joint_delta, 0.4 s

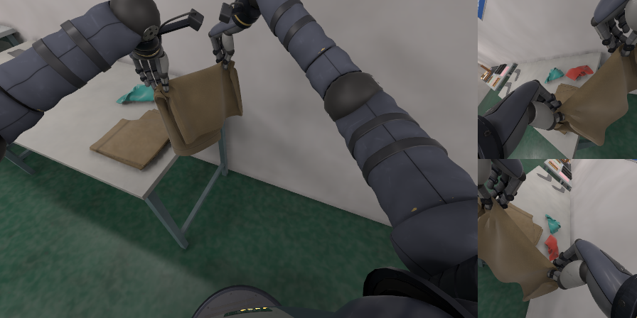R joints 83 13 -48 48 66 -76 -16, 735 -96 1140, 2 1 -100, 75 67 2, 0, tips 22 35 124, 22 52 126, 3 47 126, -13 47 122, -28 49 109. L joints 88 20 -73 84 49 -93 68, 650 74 1143, 3 0 -100, -98 -21 -3, 1, tips 14 -34 125, 21 -50 126, 3 -50 127, -13 -47 122, -27 -49 110. Torso joints 749. Base. Head -12 52. Camera 121 -15 1454, 60 -13 -79, -21 -98 0

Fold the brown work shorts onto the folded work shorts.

R501497501494502502492499t500544474i495470484m502486491r500501500l500501500 L499504501502501501498499t507453473i496527485m503516491r500500500l499499500 B590506580 E500500
